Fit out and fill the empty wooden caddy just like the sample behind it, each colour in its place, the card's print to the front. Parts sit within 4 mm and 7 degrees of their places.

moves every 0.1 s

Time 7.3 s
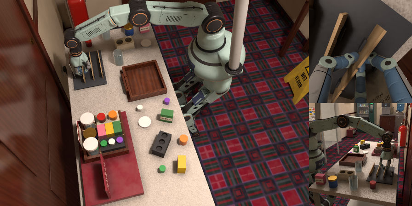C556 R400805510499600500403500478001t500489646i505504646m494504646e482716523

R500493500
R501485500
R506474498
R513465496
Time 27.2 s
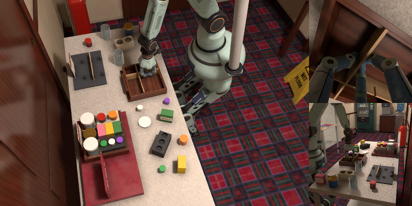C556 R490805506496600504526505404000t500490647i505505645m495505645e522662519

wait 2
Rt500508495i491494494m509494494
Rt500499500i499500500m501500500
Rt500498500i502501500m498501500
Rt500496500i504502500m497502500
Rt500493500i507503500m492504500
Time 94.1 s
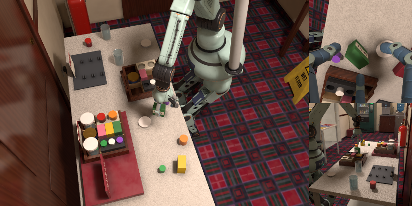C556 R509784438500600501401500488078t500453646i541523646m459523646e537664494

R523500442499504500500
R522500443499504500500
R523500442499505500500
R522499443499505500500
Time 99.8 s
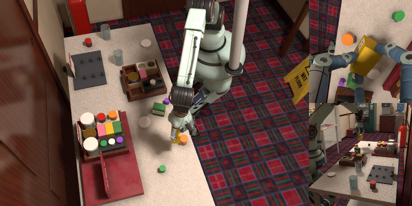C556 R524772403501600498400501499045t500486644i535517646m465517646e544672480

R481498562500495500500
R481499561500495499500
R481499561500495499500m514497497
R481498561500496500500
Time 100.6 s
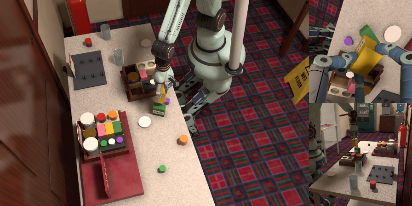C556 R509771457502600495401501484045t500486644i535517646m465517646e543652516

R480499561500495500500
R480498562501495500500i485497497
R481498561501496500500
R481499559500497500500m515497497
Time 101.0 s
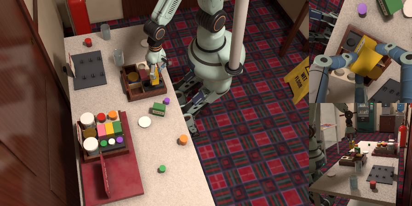C556 R502770484503600493403501477045t500486643i535517646m465517646e548648529

R484503550501498500500
R488507536
R492510519501499501500
R496510506
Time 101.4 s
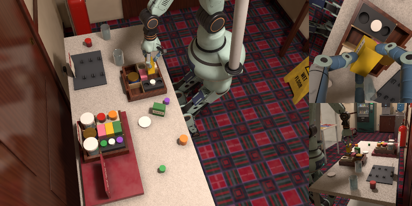C556 R497773501503600493403501475045t500486643i535517646m465517646e549648532

R499506500501500500500
hold
hold
hold
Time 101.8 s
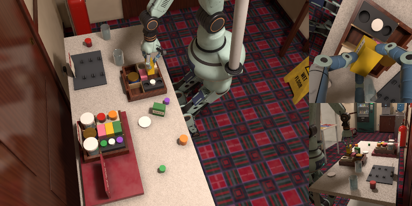C556 R497774501503600494403501475045t500486643i535517646m465517646e548648532

R500507500500499501500
R501515500
R500518500t500502499m515497497
R498517500
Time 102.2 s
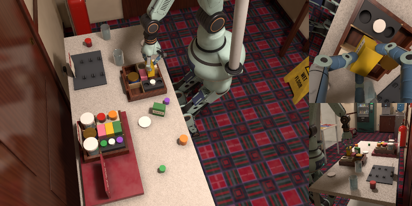C556 R497779501502600494403501474045t500486643i535517646m465517646e544650530

R498512500
R498508500
R499505501
R499503501
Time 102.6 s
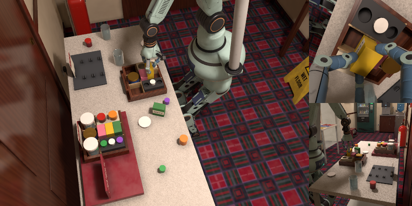C556 R496783501502600494403500474045t500486643i535517646m465517646e540651528

R500503500502500501500m515498497
R500504498503500502500
R501507497504500501500
R501511497504500501500
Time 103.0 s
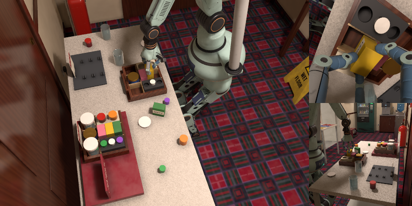C556 R496786500501600498403500474045t500486643i535517646m465518646e539652526

R501513498
R501513499i484497497
R501511500
R500510500
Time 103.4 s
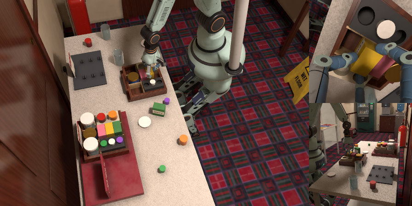C556 R497791500500600500403500474045t500486643i535517646m465518646e534654523

R500508500m515497496
R500505500i484498496
R500502500
hold
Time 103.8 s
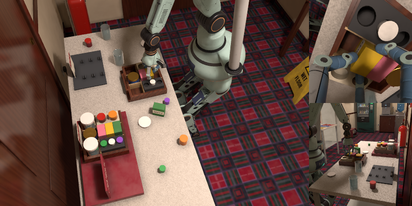C556 R497794500500600500403500474045t500486643i535517646m465518646e532655522

Rt500501500
hold
Ri489497498m512497498
Ri496499500m504499500
Rt500499500i501501500m499501500
Rt500497500i503502500m497502500
Rt500494500i504503500m496503500
Rt500472502i514510500m486510500
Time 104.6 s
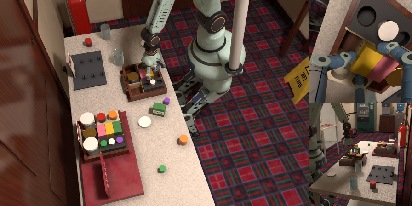C556 R497793500500600500403500474052t500483644i538519646m462520646e532655522

Rt500472503i511509500m488509500
Rt500477502i505505500m494505500
Rt500489501i497500500m503499500
Ri493497500m507496500
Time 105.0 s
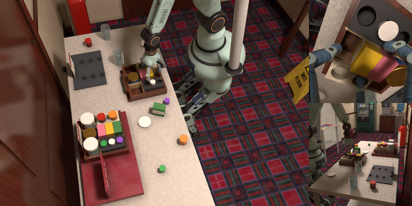C556 R497794500500600500403500474084t500455647i545526647m454526646e532655522

Rt500498500
hold
R500499500
R500492500
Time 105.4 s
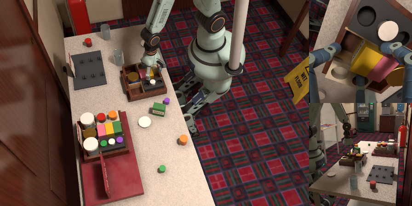C556 R497793500500600500403500474078t500453647i541524647m459523646e532655522

R498484501
R490473507
R479467516500502500500
R464478525500505500500
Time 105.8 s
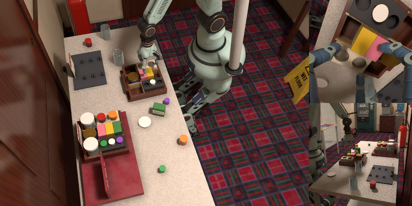C556 R490781505500600499403499476078t500453647i541524647m459523646e539651528

R453493532501507499500
R448501535501508500500
R448502536501509500500
R448503537501510500500
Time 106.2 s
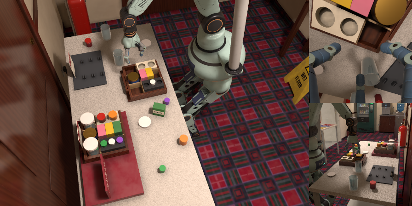C556 R471781518501600499401501487078t500453647i541524647m459523646e529655530

R447503537501511501500
R448503536501511501500
R448503537501510501500
R449503536501510501500
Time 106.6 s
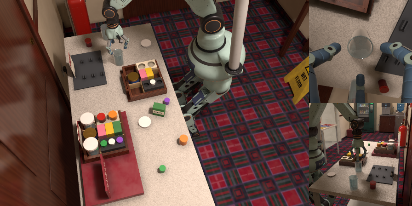C556 R446782536501600500400501504078t500453647i541524647m459523646e515664535

R448504536500510501500
R448504536500510501500
R448503536501510501500
R449503536501510501500
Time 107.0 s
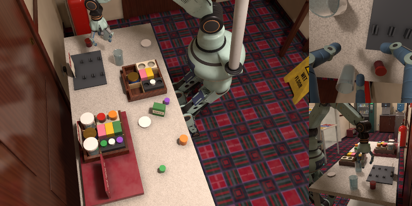C556 R427783550501600500401501517078t500453647i541524647m459523646e501677542

R449504536501510501500
R448505535501509501500
R452508532500508501500
R467519523500505501500
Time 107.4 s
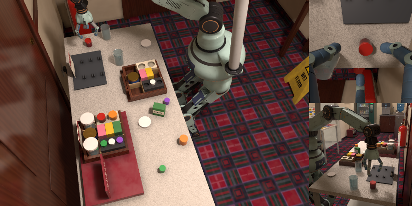C556 R404785568501600499405501531078t500453647i541524647m459523646e487699551

R483529512
R493525504501501501500
R498515500
R499507499
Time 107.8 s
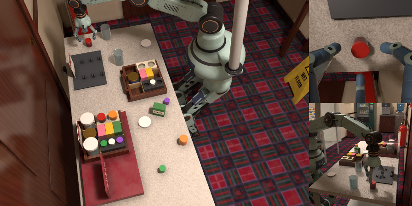C556 R401794569501600500405501533078t500453647i541524647m459523646e483711553

hold
hold
hold
R501506500t500512500i490494500m510494500
R502512499
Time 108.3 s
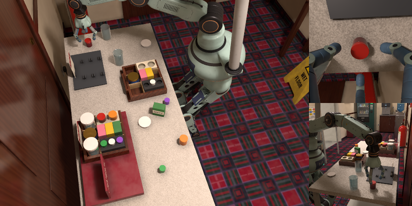C556 R401795569500600500405500533075t500455647i539523647m460523647e483711553

R501515499t500501500i499499500m502499500
R500514500t500504499i493496499m507496499
R500511500t500502500i497498500m503499500
R500507500t500507499i493496499m506497499
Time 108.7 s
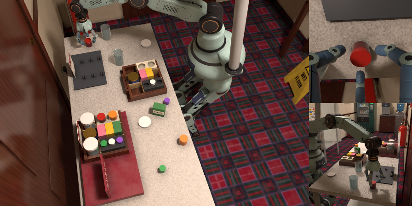C556 R401801569500600500405500533060t500462646i533519647m467519646e482713553

R500504500t500509498i490494497m509495497
Rt500500501i501500500m500500501
Rt500498501i503501501m498501501
Ri505503502
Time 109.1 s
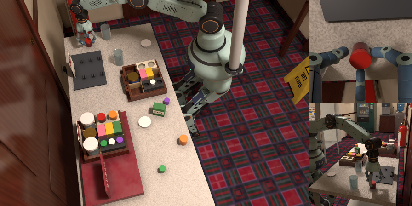C556 R401802569500600500405500533050t500467647i528516646m471516646e482714553

Rt500506500i496498501m504498501
Rt500503500i498499500m502499500
Rt500505498i493496498m507496498
Rt500505500i495497500m505497500
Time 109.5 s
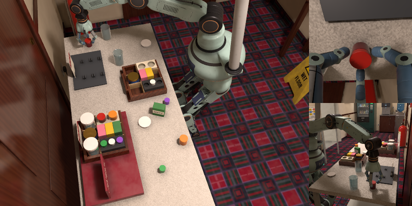C556 R401802569500600500405500533046t500470647i527515647m473516647e482714553

Ri496498500
Rt500503501i497499501m503499501
Rt500498500i501501500m504498500
Rt500503498i496497498m504498498
Rt500508497i490494496m509495496
Ri489494496m509495496
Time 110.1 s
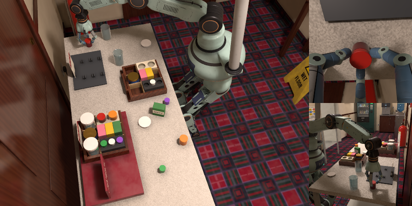C556 R401802569500600500405500533036t500474646i523513646m479513646e482714553

R500498500
R500489500
R500479500
R500476500
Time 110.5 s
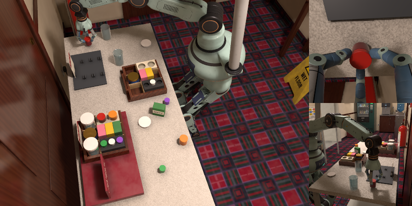C556 R401798569500600500405500533035t500474646i522513646m479512646e483711553

R500479500t500508497m510495496
R500489500t500509497i489493495m511494495
Rt500510497i487492495m512493495
Rt500510496i487492494m513493494
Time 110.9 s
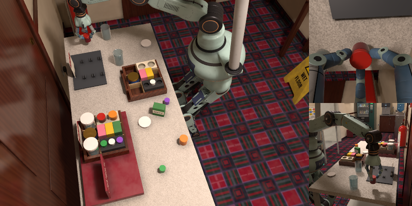C556 R401792569500600500405500533035t500474646i522513646m479512646e484709553

hold
R500498500
R501490499
R505479497
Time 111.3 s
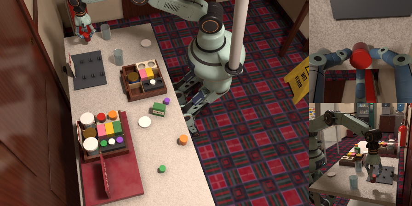C556 R402789569500600500405500533034t500475646i522513646m479512646e484708553

R516470489499499500500
R529467481499498500500
R540473475498497499500
R546483470498496499500
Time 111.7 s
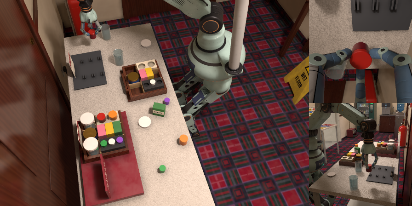C556 R415777560500600498404501529034t500475646i522513646m479512646e493688548

R549491469498495499500
R549493469498495498500
R549494468498496498500
R550495467498496498500
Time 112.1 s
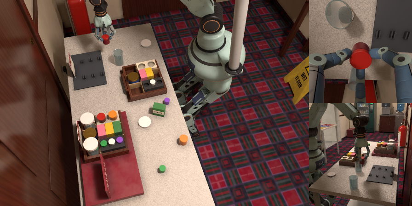C556 R437775545501600496403502523034t500475646i522513646m479512646e508670541

R551495468497495498500
R549494469497495498500
R549494468498495498500
R549494468498495498500
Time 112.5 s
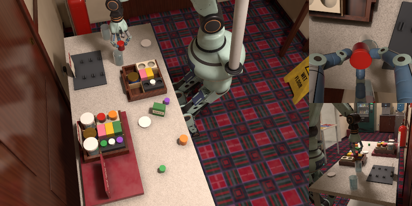C556 R458772531503600493401504515034t500475646i522513646m479512646e523658536

R548494468497496499500
R548496468497496499500
R546506470498496498500
R539518475498496498500
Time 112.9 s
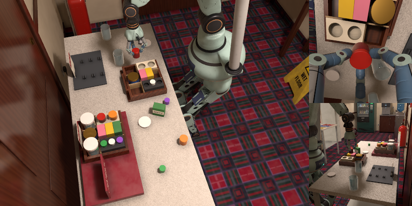C556 R479774517504599490401505509034t500475646i522513646m479512646e537652533

R524527484m513494495
R510529493499499499500
R503523498
R500513500
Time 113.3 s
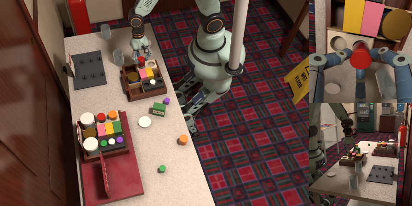C556 R483784514505599489400506507034t500475646i522513646m479512646e533654531

hold
R500501500
hold
hold
R500503500
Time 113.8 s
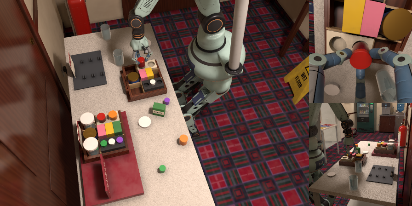C556 R483785514505599489400506507034t500475646i522513646m479512646e532654531

R500507499501500500500
R500506500
R499503501
R500502500502500502500
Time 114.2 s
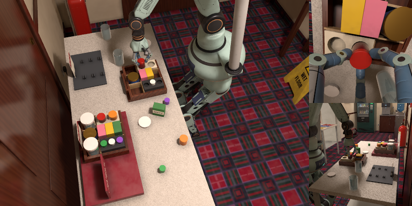C556 R483787514505599490400506508034t500475646i522513646m479512646e530655531

R501504498505500503500i486491494m513495495
R502505496506500503500
R502506497506500503500
R501506498
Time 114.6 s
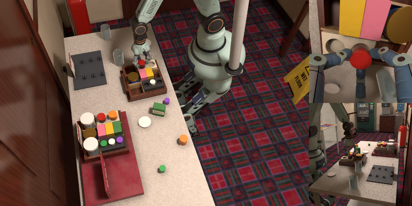C556 R483789513501600498400501508034t500475646i522513646m479513646e530655528

R501506499
R500504500
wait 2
Rt500508498i489494496m509496497
Rt500503499i496498499m503499499
Rt500499500i501500500m499501500
Rt500497500i503501500m497502500
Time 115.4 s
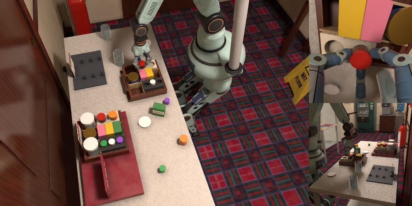C556 R484791513501600499400501508035t500474646i523514647m479513646e529656528

Rt500495500i504502500m496502500
Rt500491500i507504500m491505500
Rt500493500m493504500
Rt500496500i504502500m495502500
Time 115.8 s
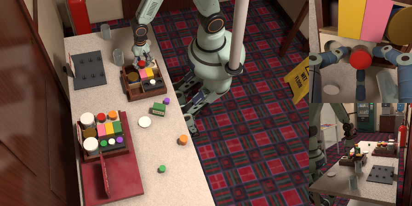C556 R483791513501600499400501508048t500467646i528516647m473516646e529656528

R500499500
R500493500
R501486498500499500500
R506481486500496500500
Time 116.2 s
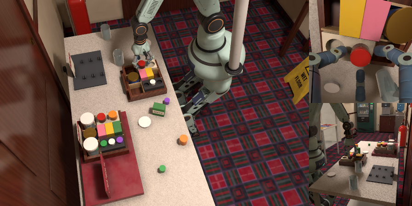C556 R484788513501600499400501507054t500465646i531517647m470517646e531655528

R511480471500491500500
R516488460500481500500
R518496454500471500500
R518500452500466500500
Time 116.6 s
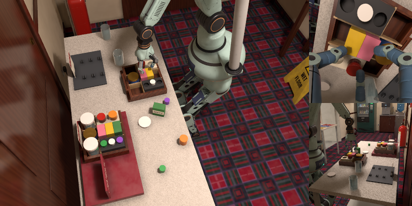C556 R490783497500600500402500480054t500465646i531517647m470517646e537653525

R518500452500465500500
R519501453500466500500
R519501452499466500500
R519501452499465500500
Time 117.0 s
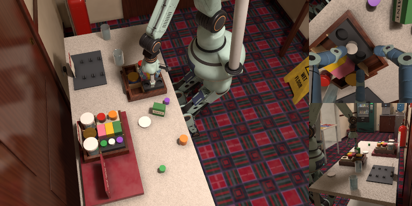C556 R497783476500600500425500433054t500465646i531517647m470517646e536655517

R519500453499465500500
R519500453500467499500
R518501454500469499500
R514508464499478500500
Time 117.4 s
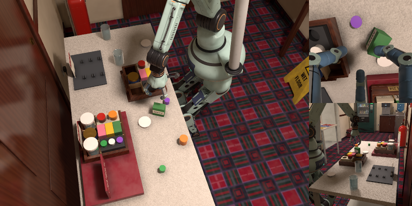C556 R505783455500600501468501405054t500465646i531517647m470517646e536658506

R509514478499490500500
R504514490499496500500
R501511497
hold
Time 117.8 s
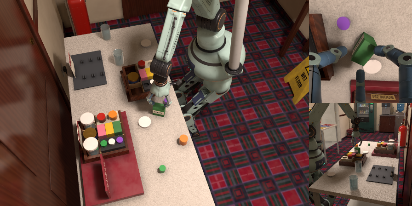C556 R507788449500600500477500403054t500465646i531517647m470517646e535662500

R500502501
hold
hold
Rt500493500i505503500m494504500
